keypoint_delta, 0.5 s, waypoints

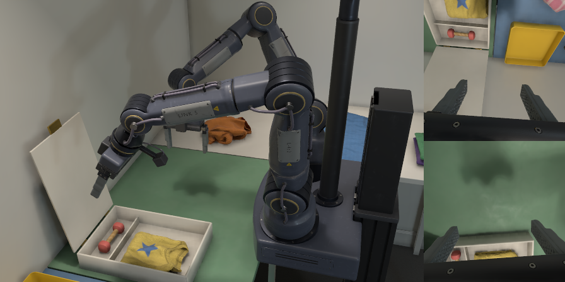R -105 752 1260, 0 100 0, 95 0 -30, 110. L -273 623 894, -48 86 16, -31 0 -95, 81. Base. Camera 984, -2 50 86, 100 3 0

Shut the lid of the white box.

R500500500 L464500512500500500500500500 B465500500
